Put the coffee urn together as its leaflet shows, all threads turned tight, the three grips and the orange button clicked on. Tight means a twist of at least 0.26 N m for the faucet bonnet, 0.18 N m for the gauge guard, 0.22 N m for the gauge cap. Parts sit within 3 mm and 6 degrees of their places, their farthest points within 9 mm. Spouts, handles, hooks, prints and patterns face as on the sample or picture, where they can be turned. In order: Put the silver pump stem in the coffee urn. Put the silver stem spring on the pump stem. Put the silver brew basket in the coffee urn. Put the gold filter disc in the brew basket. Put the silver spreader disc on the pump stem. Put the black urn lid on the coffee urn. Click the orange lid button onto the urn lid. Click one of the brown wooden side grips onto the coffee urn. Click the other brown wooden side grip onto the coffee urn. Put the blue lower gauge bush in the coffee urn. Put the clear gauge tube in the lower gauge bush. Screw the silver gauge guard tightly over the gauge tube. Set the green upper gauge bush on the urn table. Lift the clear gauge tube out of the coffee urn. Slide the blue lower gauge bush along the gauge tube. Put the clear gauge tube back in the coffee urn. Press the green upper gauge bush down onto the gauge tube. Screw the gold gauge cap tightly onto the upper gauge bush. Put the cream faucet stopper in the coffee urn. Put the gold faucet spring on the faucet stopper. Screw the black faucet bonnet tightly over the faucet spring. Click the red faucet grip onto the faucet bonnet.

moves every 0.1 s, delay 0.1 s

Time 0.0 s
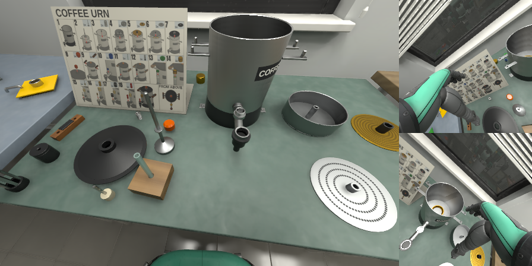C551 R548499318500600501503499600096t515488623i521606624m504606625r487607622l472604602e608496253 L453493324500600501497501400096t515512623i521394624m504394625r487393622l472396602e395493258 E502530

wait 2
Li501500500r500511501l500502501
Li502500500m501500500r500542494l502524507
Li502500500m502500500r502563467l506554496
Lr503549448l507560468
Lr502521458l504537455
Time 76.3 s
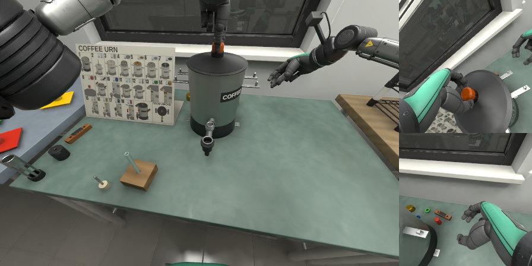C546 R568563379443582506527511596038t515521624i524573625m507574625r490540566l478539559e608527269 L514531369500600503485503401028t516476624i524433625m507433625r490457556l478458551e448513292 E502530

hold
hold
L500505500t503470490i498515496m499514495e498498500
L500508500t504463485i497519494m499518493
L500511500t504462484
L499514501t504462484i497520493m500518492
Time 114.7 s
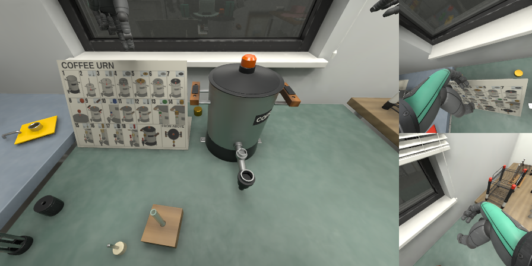C546 R598507351466576555591511540035t515522625i524571626m507572625r490540566l479539560e620508243 L452528359510597478545476414044t515483624i524424625m507424625r490460566l478461559e415496278 E502530

L474499513499520500500
L476502512500520499500
L479506510500520500500
L481509507499519500500
L486510505499517500500e496507501
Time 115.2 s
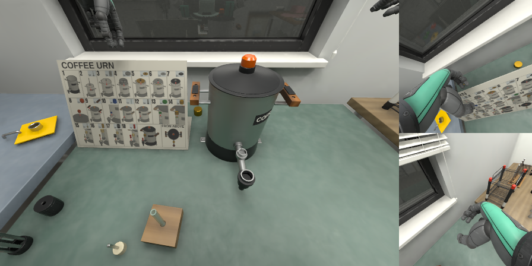C546 R598507351466576555591511540035t515522625i524571626m507572625r490540566l479539560e620508243 L440529365502597474513474404044t515483624i524424625m507424625r490460566l478461559e412501279 E502530

L492509502499513500500e497504500
L498506501500508500500
hold
L500500499500501500500
hold
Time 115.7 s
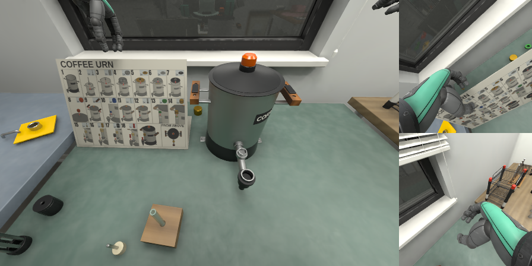C546 R598507350466576555591511540035t515522625i524571626m507572625r490540566l479539560e620508243 L437531366498596473498473404044t515483624i524424625m507424625r490460566l478461559e411503279 E502530

hold
hold
hold
L501499500
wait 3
L501509504t500496500i500503500m500503500
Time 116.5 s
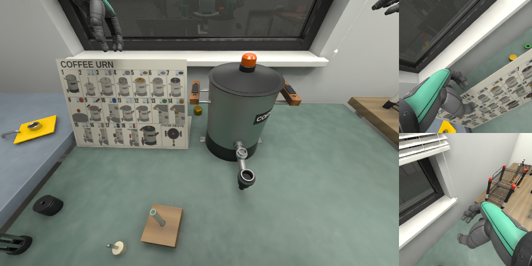C546 R598507351466576555591511540035t515522625i524571626m507572625r490540566l479539560e620508243 L437531366498596473498473404044t515483624i524424625m507424625r490460566l478461559e411503279 E502530

L502518508500500499500t500495500i500504500m500505500
L502523508t500495500i500504500
L502521503t500496500i500504500m500504500
L501519497t500496500i500504500m500504500
L500515493t500496500i500504500m500504500
